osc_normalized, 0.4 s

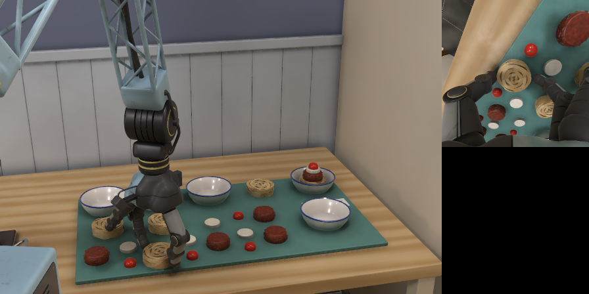R 599 -154 24, 0 0 -100, 65 76 0, 70, tips 0 -49 176, 30 125 156, 0 45 178, -30 125 156. Base. Camera -419 -373 665, 92 8 -38, 8 -100 -1

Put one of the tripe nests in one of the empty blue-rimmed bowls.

[0.000, 0.000, 0.000, 0.000, 0.000, 0.000, 0.36, 0.000, 0.026, 0.000, 0.000, -0.038, 0.032, 0.000, -0.052, -0.005, 0.000, -0.038, 0.032, 0.000, 0.000, 0.000]
